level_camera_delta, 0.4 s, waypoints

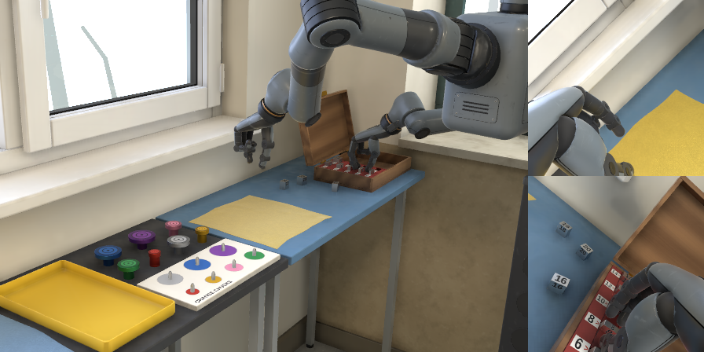R 301 557 1892, -7 100 3, -84 -8 54, 20, tips 17 27 124, 25 63 125, 6 63 125, -13 40 66. L -9 459 1578, -1 100 1, 74 1 -67, 19, tips 16 -22 124, 26 -71 125, 6 -44 75, -13 -40 67. Base. Camera 618, 1 30 95, 100 -3 0

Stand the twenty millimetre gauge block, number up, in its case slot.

R464477494499504498504t499499500i500504500m500504500r500500499 L500500500500500500499t500500500i500500500m500500500r500500500 B500500500
